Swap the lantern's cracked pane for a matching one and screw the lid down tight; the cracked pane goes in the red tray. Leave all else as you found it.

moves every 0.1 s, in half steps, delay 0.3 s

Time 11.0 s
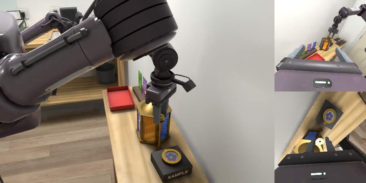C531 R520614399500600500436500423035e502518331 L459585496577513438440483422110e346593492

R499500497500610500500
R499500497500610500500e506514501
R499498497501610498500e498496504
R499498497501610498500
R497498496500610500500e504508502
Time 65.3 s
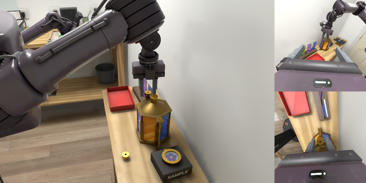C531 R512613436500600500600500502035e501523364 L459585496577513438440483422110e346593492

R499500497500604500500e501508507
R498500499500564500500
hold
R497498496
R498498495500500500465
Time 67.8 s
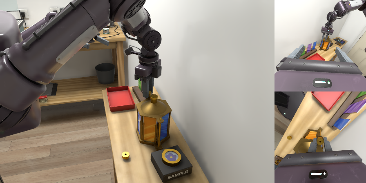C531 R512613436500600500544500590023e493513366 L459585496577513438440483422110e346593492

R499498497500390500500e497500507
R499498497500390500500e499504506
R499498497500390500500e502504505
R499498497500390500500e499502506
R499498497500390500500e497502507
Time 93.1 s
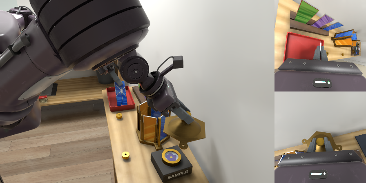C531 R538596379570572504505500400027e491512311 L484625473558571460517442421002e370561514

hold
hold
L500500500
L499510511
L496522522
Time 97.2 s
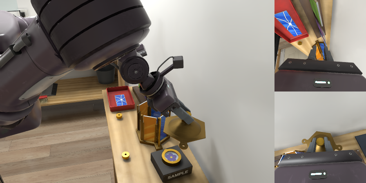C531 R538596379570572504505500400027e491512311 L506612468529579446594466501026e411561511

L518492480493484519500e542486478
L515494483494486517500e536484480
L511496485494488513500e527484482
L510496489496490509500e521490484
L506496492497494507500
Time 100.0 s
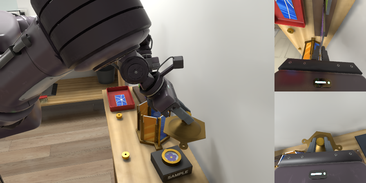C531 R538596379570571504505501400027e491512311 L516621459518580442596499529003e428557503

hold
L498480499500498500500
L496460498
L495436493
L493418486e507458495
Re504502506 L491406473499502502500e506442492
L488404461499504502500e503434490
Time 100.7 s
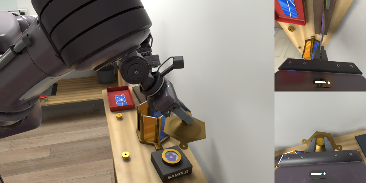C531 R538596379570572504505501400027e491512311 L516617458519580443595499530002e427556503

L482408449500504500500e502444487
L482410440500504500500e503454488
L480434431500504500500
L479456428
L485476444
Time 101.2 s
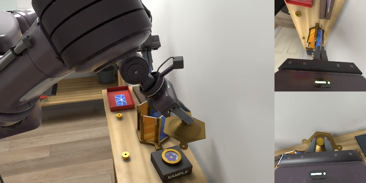C531 R538596379570572504505501400027e491512311 L514593450517580442596500528002e426542502

L488490461498502499500
L484500450
L479504432500502500500
L479510428500502500500
L480514435500502500500
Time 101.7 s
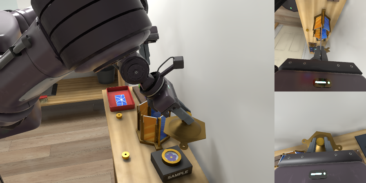C531 R538596379570572504505501400027e491512311 L510582434516580442597500526002e428538500

L483516448500502500500
L488514461
L490512475498502499500
L492506485
L494502495
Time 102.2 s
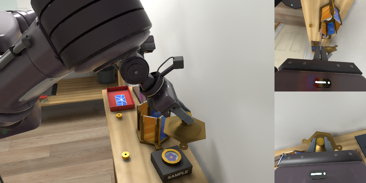C531 R538596379570572504505501400027e491512311 L506586417515580442597500524002e433542498

hold
hold
L497498501
hold
hold
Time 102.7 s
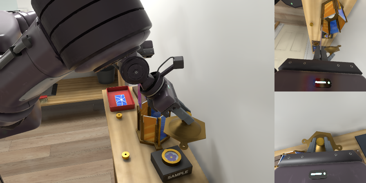C531 R538596379570572504505501400027e491512311 L505588413514580441597500523002e434543497

L497516501
L496534503502500501500e502508501
L496544503
L496542503
L496534500
L496524500
L497518501
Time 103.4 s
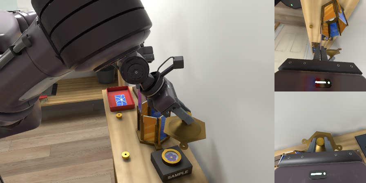C531 R538596379570572504505501400027e491512311 L505594413514580442597500523002e434545497

L497514501
L497508501
hold
hold
hold
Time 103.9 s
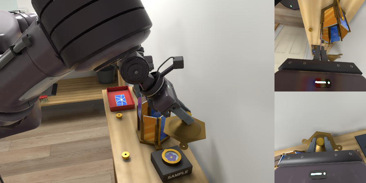C531 R538596379570572504505501400027e491512311 L505601413514580442597500523002e434549498

L497514501
L497534501
L496548500
L496550500
L497546501
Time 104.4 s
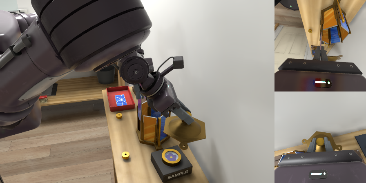C531 R538596379570572504505501400027e491512311 L505604413514580442597500523002e434550498

L497540501
L496532500
L496524500
L497516501
L498510499500500500518e506498496
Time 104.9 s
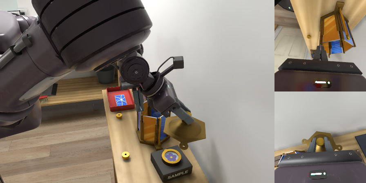C531 R538596379570572504505501400027e491512311 L505617413514580442597500523002e434556498

hold
L496500498499502497500
hold
L498500499
hold
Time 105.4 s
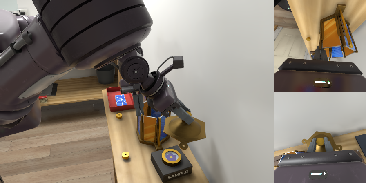C531 R538596379570571504505501400027e491511311 L505620413514580442597500523002e434557498

L497498501
hold
hold
hold
hold
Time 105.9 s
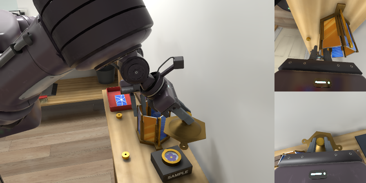C531 R538596379570572504505501400027e491512311 L505620413514580441597499522020e434558498

hold
hold
R484496524501492498500 L497472501
R470496552501484498500 L495446506500500500525
R458494578498478499500 L480436533
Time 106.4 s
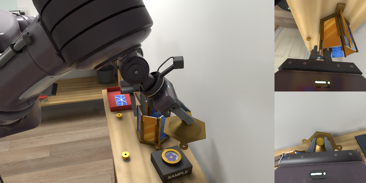C531 R538596379570572504505501400027e491512311 L505620413514580441597499522020e434558498

R452494595498472499500 L464438561
R449498602500468500500e506488563 L457444581
R450504596500470500500 L454454587e433474539
R457508577501474498500 L453460588
R467512560503480499500 L454460587
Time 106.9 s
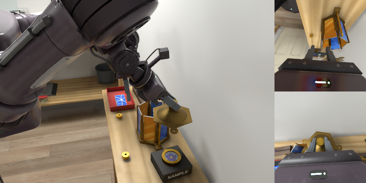C531 R529596397568571517524500403027e493508322 L500606422514580441597499523045e429553502

R477512542503486499500 L454462587
R484510530500488500500 L454460587
R487508518500492500500 L452460586e438474513
R489506513501494498500 L452460586e439460506
R492504507501496498500 L454460587e442452501
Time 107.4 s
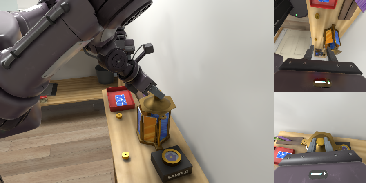C531 R520599415564571530543500410027e495507335 L488596446514580441597499523045e408547512

R494502504500498500500 L456460583e449452496
R496502503500498500500 L463466569e464456492
R497500501 L473476551e479468492
L485486526e494480495
R499498497 L495496506e504490497
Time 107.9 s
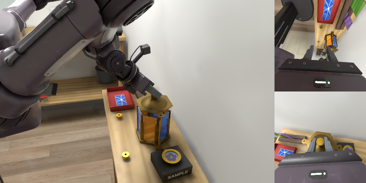C531 R518601418563570533547500412027e496508338 L475585470515579441597499523045e390538514

hold
hold
hold
hold
hold
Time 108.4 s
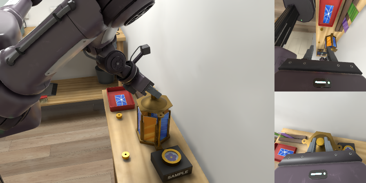C531 R518601419563570534547500412027e496508339 L473583476514580441597499522045e386533513

R498498495 L500498496
L501498494
hold
R500498496
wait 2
R496504498
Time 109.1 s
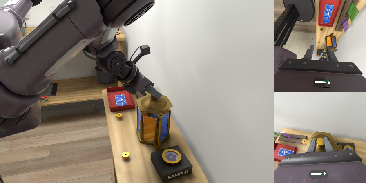C531 R518601418563570534547500412027e496508339 L473583475514580441597499522045e387533512

R496510500501500503500
R498512499
R499512497
R497514496
R497514496
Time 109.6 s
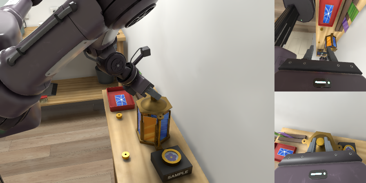C531 R518603418562571534547501412027e496509339 L473583475514580441597499522045e387533512

R499508497
hold
hold
hold
R499506497499500502519
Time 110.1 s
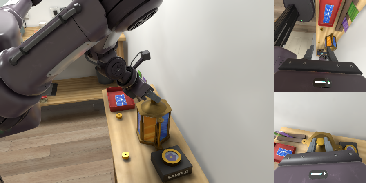C531 R518606419562571534547501412027e498510340 L473583475514580441597499522045e387533512

hold
hold
hold
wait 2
R489486490
R475470483
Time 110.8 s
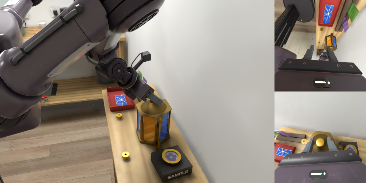C531 R518607419562571534547501412046e498511341 L473583475514580441597500522045e387533512

R458472471499502506500
R448488455495504515500
R449512445492506525500e493498459
R454534443489508532500e502512459
R460548445488510534500e513524464
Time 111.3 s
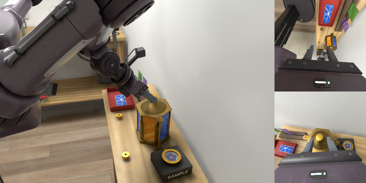C531 R512602414559573533546502411046e496508338 L473583475514580441597499522045e386533512

R463552447488510534500e516530468
R464554450488508534500e515532474
R465556457486508533500
R470558461487510532500
R477558469488510530500
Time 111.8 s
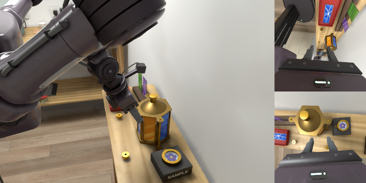C531 R501613400537591520538505408046e497511327 L473583475514580441597500522045e387533512

R481556475487508527500
R483548481489508523500
R485540484491506518500
R488532488493504514500
R492522489495504511500
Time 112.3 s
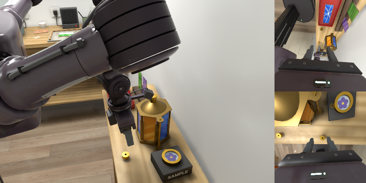C531 R494629391511599506529502404046e502520325 L473583475514580441597499522045e387533512

R495514493497502507500
R495508496
hold
R499498497
hold
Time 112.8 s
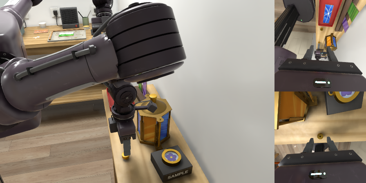C531 R492636389500600500526500403046e505525328 L473583475514580441597499522045e387533512

hold
R501514498500502500500
R501530498
R499538497e509512522
R498536499e507506528
R498528499e505504522
R499518497500500500460e502504514
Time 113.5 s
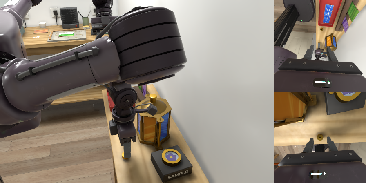C531 R492639389500600500525500403046e506527329 L473583475514580441597499522045e387533512

R499508497500500500460
R498500499500502500460
hold
R499500497500500500461
hold
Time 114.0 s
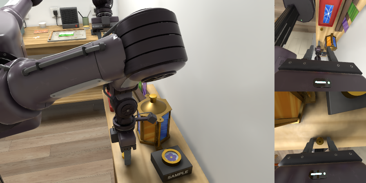C531 R492646389500600500525500403046e507528334 L473583475514580441597499522045e387533512

hold
hold
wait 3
R504474500500506500500
R510444503500512500500
R515416505501518498500
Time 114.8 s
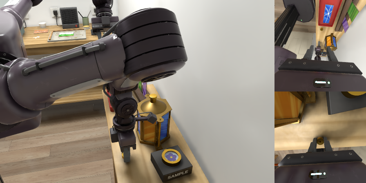C531 R492646389500600500524500403024e507528334 L473583475514580441597499522045e387533512

R518402504501522498500
R525396508500524500500
R535400510499524502500e471458482
R553414519500524500500
R567430523500524500500
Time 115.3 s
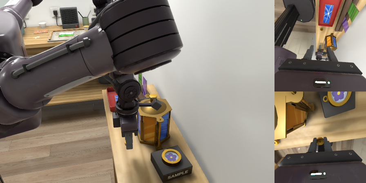C531 R496629390501600500512500401023e502521326 L473583475514580441597499522045e387533512

R567452523500520500500
R558472519500516500500
R544486514500512500500
R533490509501508498500
R522492506501506498500
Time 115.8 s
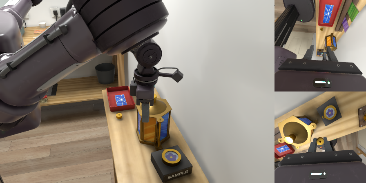C531 R510608396500600500490500401023e497513325 L473583475514580441597499522045e387533512

R516494503
R513496502500502500500
R508498502500502500500
R504498500
hold
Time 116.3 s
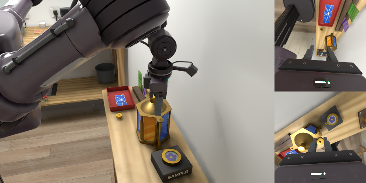C531 R519605399500600500482500402023e498513329 L473583475514580441597499522045e386533512

R499498497
hold
hold
R498510499
R498522499
R499524497
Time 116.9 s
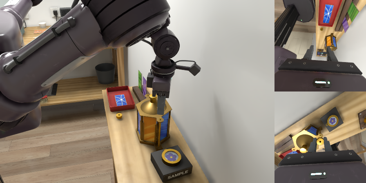C531 R521605399500600500481500402023e498513330 L473583475514580441597499522045e386533512

R499522497
R497518496
R499512497
R499510497
R499510497
